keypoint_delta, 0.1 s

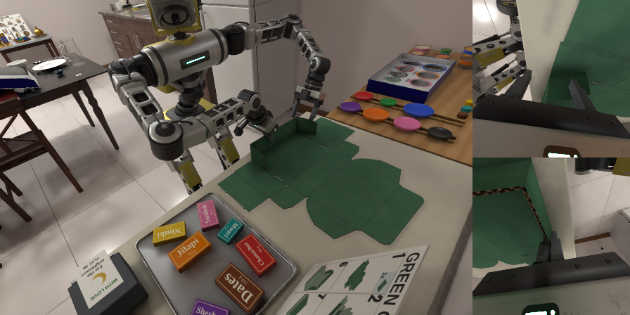R 72 549 759, 33 91 27, -64 1 77, 3. L 215 550 879, -32 91 -27, 65 0 -76, 75. Base. Camera 604, -6 64 77, 99 10 0

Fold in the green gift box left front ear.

R500501500496500506501500498 L482500476503499495497501502 B500500500
